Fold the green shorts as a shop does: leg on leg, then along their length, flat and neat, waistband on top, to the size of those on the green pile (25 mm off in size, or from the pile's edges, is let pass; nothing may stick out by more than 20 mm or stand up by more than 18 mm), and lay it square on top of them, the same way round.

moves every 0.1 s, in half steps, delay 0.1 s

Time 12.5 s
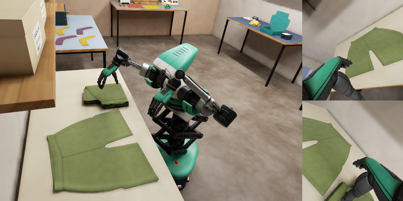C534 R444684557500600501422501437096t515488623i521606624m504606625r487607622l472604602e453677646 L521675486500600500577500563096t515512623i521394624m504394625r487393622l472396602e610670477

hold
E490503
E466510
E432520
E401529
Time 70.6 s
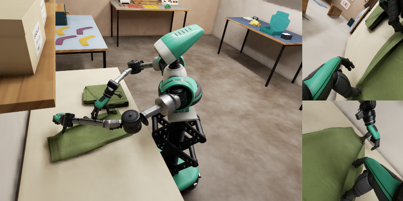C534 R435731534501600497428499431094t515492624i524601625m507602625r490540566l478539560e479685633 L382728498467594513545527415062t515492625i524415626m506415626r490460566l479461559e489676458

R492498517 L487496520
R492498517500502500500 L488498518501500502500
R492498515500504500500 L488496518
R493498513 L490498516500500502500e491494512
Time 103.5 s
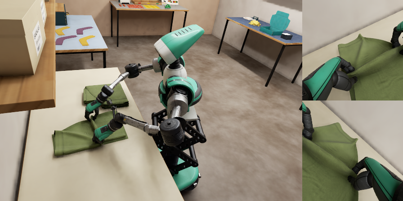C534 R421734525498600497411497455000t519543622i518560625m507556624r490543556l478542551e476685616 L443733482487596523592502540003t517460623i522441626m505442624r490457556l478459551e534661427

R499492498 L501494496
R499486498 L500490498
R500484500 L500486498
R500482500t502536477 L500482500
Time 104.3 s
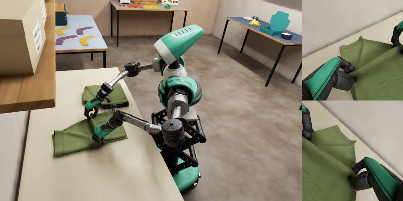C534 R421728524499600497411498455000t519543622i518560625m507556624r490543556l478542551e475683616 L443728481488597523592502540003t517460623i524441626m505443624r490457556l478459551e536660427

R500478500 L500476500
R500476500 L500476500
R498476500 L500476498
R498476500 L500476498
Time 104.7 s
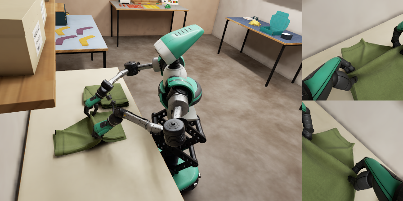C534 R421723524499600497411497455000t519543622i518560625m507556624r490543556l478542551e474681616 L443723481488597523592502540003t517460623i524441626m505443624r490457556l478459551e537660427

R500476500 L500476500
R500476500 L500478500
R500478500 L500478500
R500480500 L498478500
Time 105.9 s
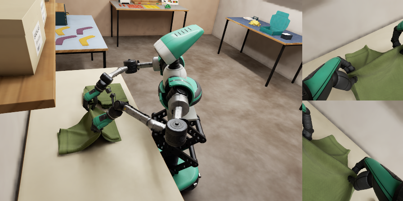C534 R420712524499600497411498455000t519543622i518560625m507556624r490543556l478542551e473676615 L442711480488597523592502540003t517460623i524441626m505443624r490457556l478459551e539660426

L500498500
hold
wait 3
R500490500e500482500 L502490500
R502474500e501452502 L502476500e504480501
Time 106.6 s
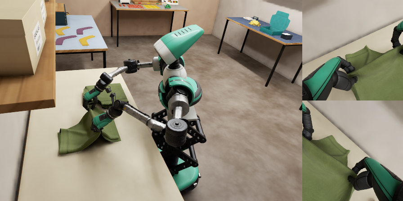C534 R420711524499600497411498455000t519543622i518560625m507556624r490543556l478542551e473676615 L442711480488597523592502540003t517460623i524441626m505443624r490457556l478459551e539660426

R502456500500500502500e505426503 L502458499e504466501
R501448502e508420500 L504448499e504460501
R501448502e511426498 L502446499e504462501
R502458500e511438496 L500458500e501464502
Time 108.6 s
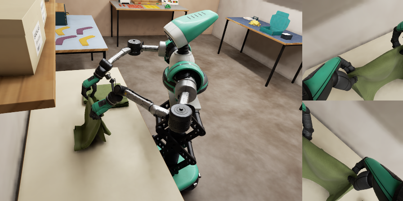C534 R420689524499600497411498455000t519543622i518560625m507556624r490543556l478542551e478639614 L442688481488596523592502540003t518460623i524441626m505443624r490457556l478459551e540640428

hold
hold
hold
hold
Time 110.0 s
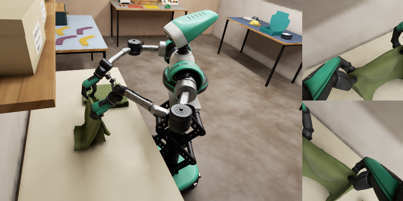C534 R420689524499600497411498455000t519543622i518560625m507556624r490543556l478542551e478639614 L442688481488596523592502540003t518460623i524441626m505443624r490457556l478459551e540640428

R500478502 L502478500
R500476502 L501476502
R500474502 L500474502
R500472502500500502500 L499474504
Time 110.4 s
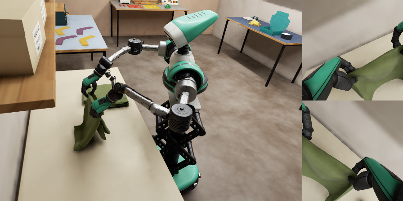C534 R420685524499600497411498455000t519543622i518560625m507556624r490543556l478542551e478637614 L442685481488596523592502540003t518460623i524441626m505443624r490457556l478459551e540640428

R497472503 L499472506
R497470505 L499472506
R496470507 L497470505
R496470507501500502500 L496470507498498500500
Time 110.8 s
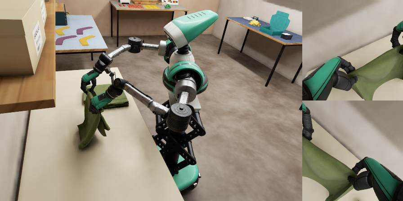C534 R420680525498600497411497455000t519543622i518560625m507556624r490543556l478542551e478634615 L442680482488596523592502540003t518460623i524441626m505443624r490457556l478459551e539640428

R496470509 L495470511
R493468511500500502500 L495470513
R493468513499500504500 L495470513500498502500
R492470515 L494472515
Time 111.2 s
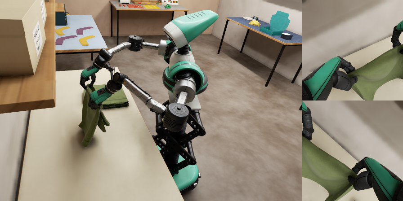C534 R419674526497600498411496455000t519543622i518560625m507556624r490543556l478542551e478631616 L441674483488597522591502541003t518460623i524441626m505443624r490457556l478459551e535640429

R492472517501500504500 L494472517
R490472516501500504500 L492474519500498502500
R488474518499500504500 L491476520
R484476523499500506500 L488476524498498501500
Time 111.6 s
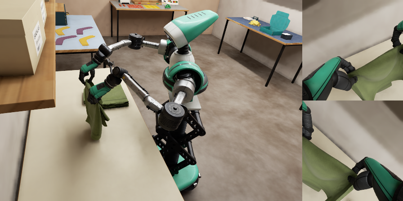C534 R416667530493600498411493455000t519543622i518560625m507556624r490543556l478542551e479629618 L439667487486597522591503542003t517460623i524441626m505443624r490457556l478459551e531641430

R481476530500500508500 L484476533497496503500
R477476536502500509500 L481476539
R483484527501500506500 L487484528500498502500
hold
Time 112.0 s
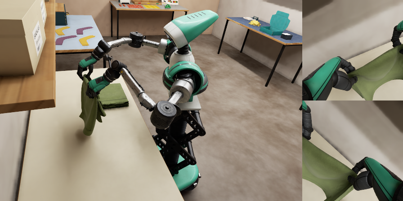C534 R412662536488599498412489455000t519543622i518561625m507556624r490543556l478542551e480627623 L435662494484597520590506544003t517460623i524441626m505443625r490457556l478459551e522642434

hold
hold
hold
hold
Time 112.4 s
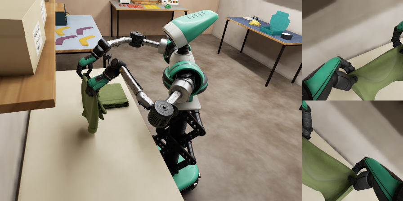C534 R411662537487599498412488454000t519543622i518561625m507556624r490543556l478542551e480627624 L435662495484597520589506544003t517460623i524441626m505443625r490457556l478459551e520643435

hold
hold
hold
hold
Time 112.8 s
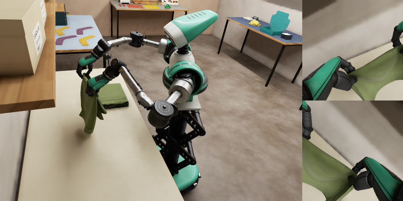C534 R411662537487599498412488455000t519543622i518561625m507556624r490543556l478542551e480627623 L435662495484597520589506544003t518460623i524441626m505443625r490457556l478459551e520643435

hold
hold
hold
hold
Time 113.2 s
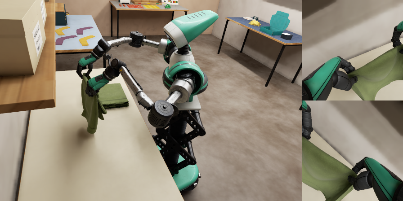C534 R411662537487599498412488455000t519543622i518561625m507556624r490543556l478542551e480627623 L435662495484597520589506544003t518460623i524441626m505443625r490457556l478459551e520643435

hold
hold
hold
hold
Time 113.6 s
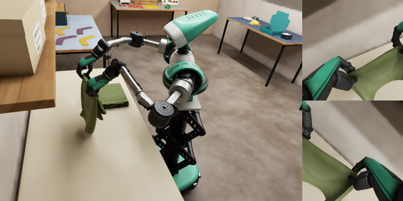C534 R411662537487599498412488455000t519543622i518561625m507556624r490543556l478542551e480627623 L435662495484597520589506544003t518460623i524441626m505443625r490457556l478459551e520643435

hold
hold
hold
hold
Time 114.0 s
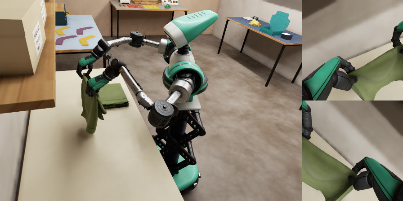C534 R411662537487599498412488455000t519543622i518561625m507556624r490543556l478542551e480627623 L435662495484597520589506544003t518460623i524441626m505443625r490457556l478459551e520643435

hold
hold
hold
hold
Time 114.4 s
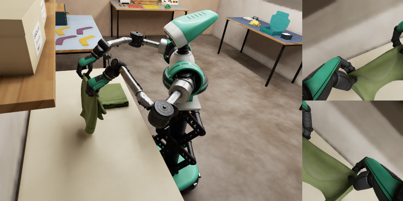C534 R411662537487599498412488455000t519543622i518561625m507556624r490543556l478542551e480627623 L435662495484597520589506544003t518460623i524441626m505443625r490457556l478459551e520643435

hold
hold
hold
hold
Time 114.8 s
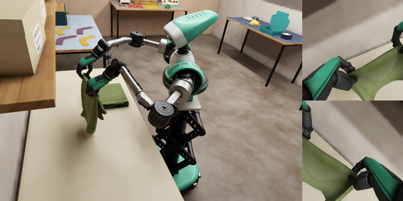C534 R411662537487599498412488455000t519543622i518561625m507556624r490543556l478542551e480627623 L435662495484597520589506544003t518460623i524441626m505443625r490457556l478459551e520643435

hold
R496496507500500502500 L498496508498500501500
R490494514499500504500 L492494517497498503500
R485492521501500506500 L489492522499498504500
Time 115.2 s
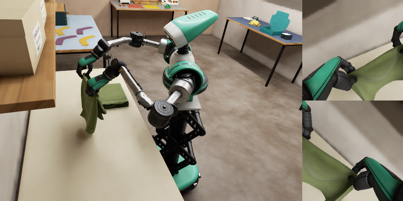C534 R411661537487599498412487454000t520543622i518561625m507556624r490543556l478542551e480627624 L435662495483597520589507544003t518460623i524441626m505443625r490457556l478459551e520643435

R484492525501500506500 L488492526499498504500
R481490526501500506500 L487492528497498505500
R481490528498500508500 L484492531497496505500
R478488532498500510500 L482490533499496506500
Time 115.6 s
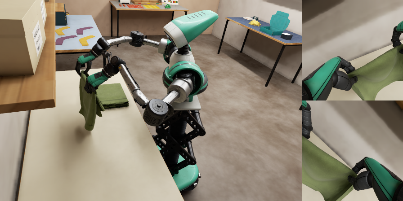C534 R407660542483598498413484454000t520543622i518561625m507556624r490543556l478542551e480627627 L432660501480596518589510545003t518460623i524441626m505443625r490457556l478459551e514644438

R475490535500500510500i501475489 L481488537498496508500
R473490537500500510500 L480490541496496509500
R472492541500500510500 L479492544496496509500
R471492543499498512500m497482490 L477492546496496509500e460496538
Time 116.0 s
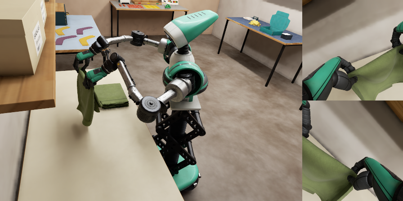C534 R401658549476597497414477454000t522543622i522561626m508556624r490543556l478542551e482628632 L427658508474595515586516548003t518459623i524441626m505443625r490457556l478459551e506645444

R469492544499498512500t500537477 L474492549496496509500e462494538
R467494546499500512500 L474494549496496509500
R467496546499500512500 L474496551498496510500
R466500547499500514500 L473500553498496510500
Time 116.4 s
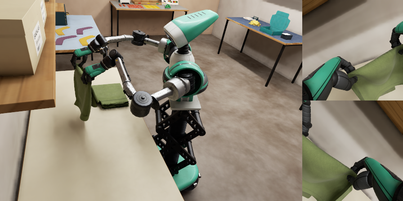C534 R394657559467594496417469454000t523543622i524561626m508556624r490543556l478542551e484629637 L421657519468594512584523550003t518459623i524441626m505443625r490457556l478459551e498644453

R466498549501500515500i496474488 L473500553495496511500
R466498549501500515500m497482489 L473500553495496511500
R464498549499500514500 L473498553495496511500
R464500549499500514500 L473500553495496511500e474492551
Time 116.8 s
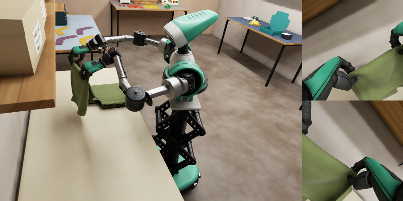C534 R386657569458591496420461453000t522544622i521561626m507555624r490543556l478542551e485631642 L415657530461592508580530551002t518459623i524441626m505443625r490457556l478459551e490645464

R466500549499500514500 L474500551497496512500
R468500548499498512500 L474500549498496510500
R469500546499500512500 L474500547496496509500
R470502542499500512500 L477502546496496509500
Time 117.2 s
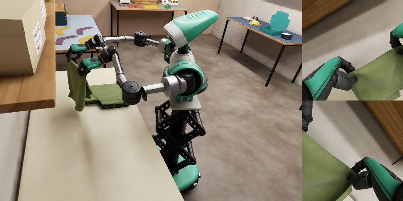C534 R378657580450586495425453453000t522544622i521562626m506554624r490543556l478542551e487633645 L408658541454589504576537553002t518459623i524441626m505443625r490457556l478459551e485644476

R470502538499500512500 L480502542498496510500
R473502537500500510500 L481502537498496510500
R476502533500500510500 L482502533496496507500
R481500530500500508500 L485502529499496506500
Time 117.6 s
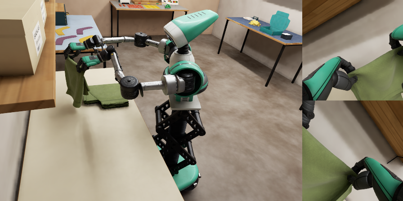C534 R372657587443582494429448453000t522544622i521562626m506554624r490543556l478542551e488635646 L404658550448586501573543554002t518459623i524441626m505443625r490457556l478459551e482644487

R484500525501502506500 L488502524499498506500i495525488e495492530
R490500514 L493502513
R497500505500500502500
hold
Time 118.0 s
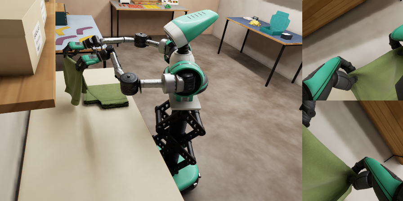C534 R368658593439579495431444453000t522544622i521562626m506554624r490543556l478542551e488636646 L400659556445583499570547554002t518459623i525441626m505443625r490457556l478459551e481643493

Lm500520489
E499500
Lt503461476 E489502
Lm500520488 E467507
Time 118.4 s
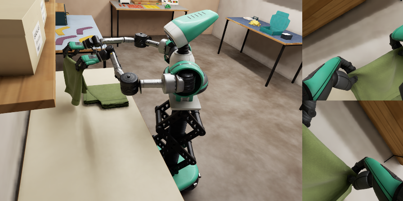C534 R368658593439579494432444453000t522544622i521562626m506554624r490543556l478542551e488636647 L400659556445583499570547554002t519459623i526441626m505443625r490457556l478459551e481643493

E436513
E404519
E376524
E356528
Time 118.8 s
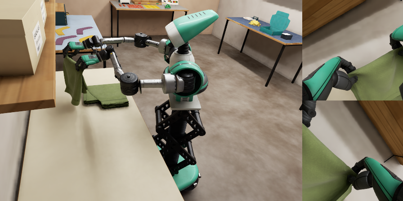C534 R368658593439579494432444453000t522544622i521562626m506554624r490543556l478542551e488636647 L400659556445583499570547554002t519459623i526441626m506443625r490457556l478459551e481643493

E344530
E343531
E351529
E368526
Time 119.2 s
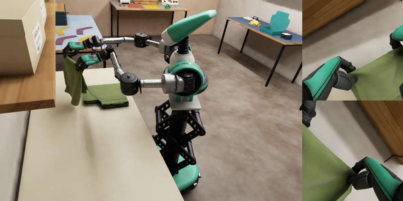C534 R368658593439579494432444453000t522544622i521562626m506554624r490543556l478542551e488636647 L400659556445583499570547554002t519459623i526441626m506443625r490457556l478459551e481643493

E394521
E426514
hold
hold
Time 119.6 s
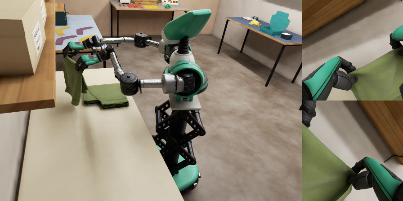C534 R368658593439579494432444453000t522544622i521562626m506554624r490543556l478542551e488636647 L400659556445583499570547554002t519459623i526441626m506443625r490457556l478459551e481643493

hold
hold
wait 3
E505500
E524498
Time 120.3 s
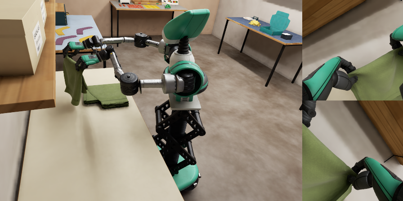C534 R368658593439579494432444453000t522544622i521562626m506554624r490543556l478542551e488636647 L400659556445583499570547554002t519459623i526441626m506443625r490457556l478459551e481643493

E555494
E589490
E616486
E631485
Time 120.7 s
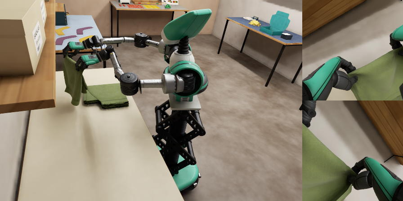C534 R368658593439579494432444453000t522544622i521562626m506554624r490543556l478542551e488636647 L400659556445583499570547554002t519459623i526441626m506443625r490457556l478459551e481643493

E630485
E614487
E585490
hold
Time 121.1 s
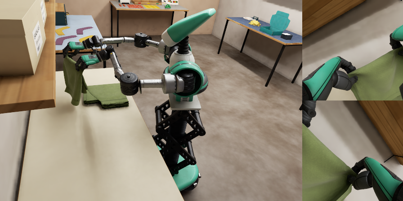C534 R368658593439579494432444453000t522544622i521562626m506554624r490543556l478542551e488636647 L400659556445583499570547554002t519459623i526441626m506443625r490457556l478459551e481643493

hold
hold
hold
hold
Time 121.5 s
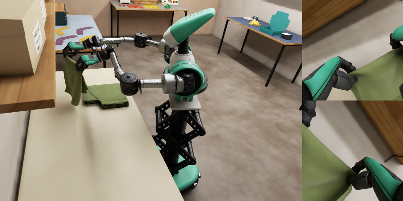C534 R368658593439579494432444453000t522544622i521562626m506554624r490543556l478542551e488636647 L400659556445583499570547554002t519459623i526441626m506443625r490457556l478459551e481643493

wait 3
B499497503
B498493508
B496489513
B495485517
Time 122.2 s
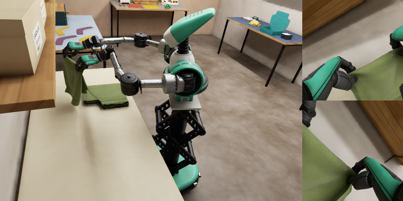C534 R367658592439579494432444452000t522544622i521562626m506554624r490543556l478542551e487636647 L400659555445583498569547555002t519459623i526441626m506443625r490457556l478459551e482643493

B494481522
B493477527
B492474532
B491470536
